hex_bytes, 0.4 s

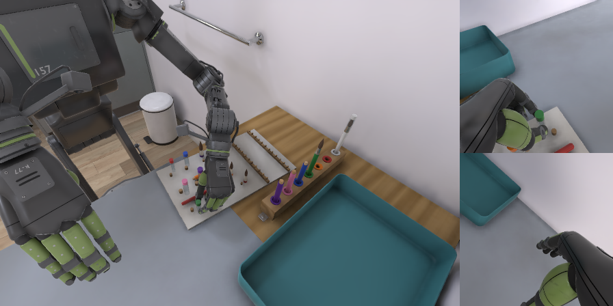R -196 325 151, 0 100 0, 70 0 -71, 96, tips 15 -12 123, 21 106 124, 4 106 125, -13 107 122, -28 104 102. L -65 526 310, -43 88 -20, -43 -1 90, 3, tips 15 -33 125, 16 -60 126, 7 -44 74, -10 -40 66, -21 -39 60. Base. Camera 570, 2 73 69, 100 -2 0

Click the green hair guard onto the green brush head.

8008008008008008000008008008008008008008008008008008008008008008008E07FE624800800800FE880B75C7CF81687F7CF8018017D98018017C980B8087D9800800800
